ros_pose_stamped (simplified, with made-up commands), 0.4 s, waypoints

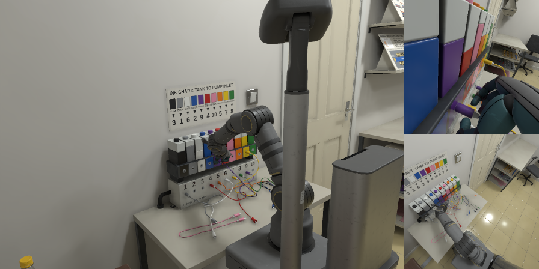R 588 -142 178, 54 -2 -84, -3 -100 0, 13, tips 14 21 91, 14 57 92, 5 36 59. Base. Camera -467 707 696, 79 -56 -26, -59 -81 -5
pose: {position: {x: 0.5876, y: -0.1419, z: 0.1778}, orientation: {x: 0.959, y: -0.015, z: 0.283, w: 0.007}}
gripper: {position: 0.0134}
thumb: {thumb_x: 0.0142, thumb_y: 0.0206, thumb_z: 0.0906}
index: {index_x: 0.0142, index_y: 0.0571, index_z: 0.0917}
middle: {middle_x: 0.0051, middle_y: 0.0363, middle_z: 0.0595}
base: {forward: 0.0000, left: 0.0000, turn_left: 0.000}

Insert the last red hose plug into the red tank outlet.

pose: {position: {x: 0.5766, y: -0.1400, z: 0.1978}, orientation: {x: 0.959, y: -0.015, z: 0.283, w: 0.007}}
gripper: {position: 0.0125}
thumb: {thumb_x: 0.0147, thumb_y: 0.0219, thumb_z: 0.0907}
index: {index_x: 0.0140, index_y: 0.0568, index_z: 0.0918}
middle: {middle_x: 0.0051, middle_y: 0.0363, middle_z: 0.0622}
base: {forward: 0.0000, left: 0.0007, turn_left: 0.000}
